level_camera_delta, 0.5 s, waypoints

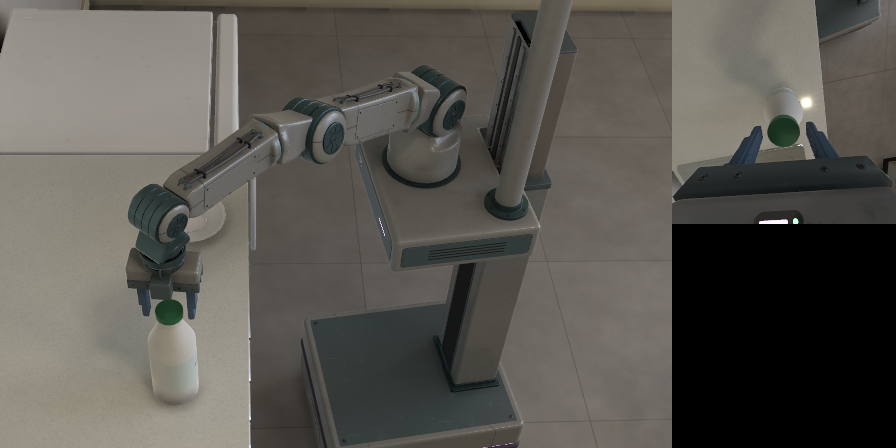R -193 1324 1069, 1 100 1, 100 -1 -5, 62. Camera 1545, 4 72 69, 100 -6 0

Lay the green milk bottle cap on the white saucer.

R499500501500536500500
